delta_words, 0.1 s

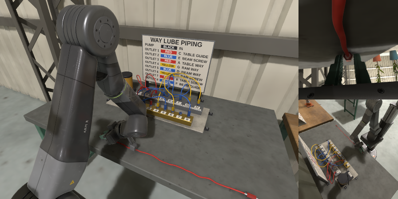R -212 540 543, -74 56 37, -44 0 -90, 19. Base. Camera 1356, 0 53 85, 100 0 0

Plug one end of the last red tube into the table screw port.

R right 0 tipaway 0 close 18 B500500500
